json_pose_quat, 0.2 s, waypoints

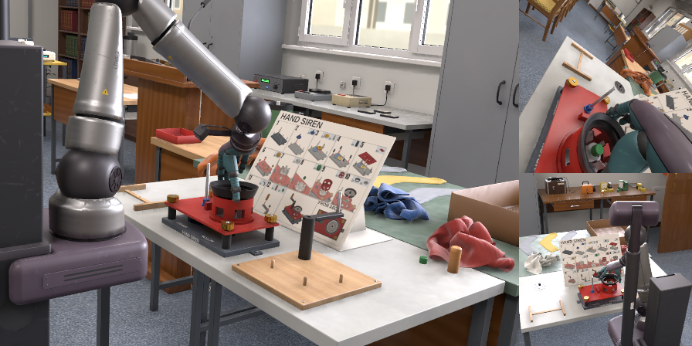R 427 61 119, 14 9 -99, 32 94 13, 96, tips 16 -13 122, 21 107 124, 4 109 125, -13 106 122, -28 100 105. Base. Camera -405 -1067 489, 61 75 -23, 78 -61 8
{"arm": {"position": [0.427, 0.061, 0.119], "rotation": [0.061, 0.167, 0.982, 0.057], "gripper": 0.096, "thumb": [0.016, -0.013, 0.122], "index": [0.021, 0.107, 0.124], "middle": [0.004, 0.109, 0.125], "ring": [-0.013, 0.106, 0.122], "little": [-0.028, 0.100, 0.105]}, "base": [0.000, 0.000, 0.000]}

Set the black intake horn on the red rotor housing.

{"arm": {"position": [0.428, 0.058, 0.129], "rotation": [0.061, 0.168, 0.982, 0.056], "gripper": 0.090, "thumb": [0.014, -0.004, 0.124], "index": [0.020, 0.098, 0.126], "middle": [0.004, 0.099, 0.126], "ring": [-0.013, 0.105, 0.122], "little": [-0.028, 0.099, 0.105]}, "base": [0.000, -0.001, 0.000]}
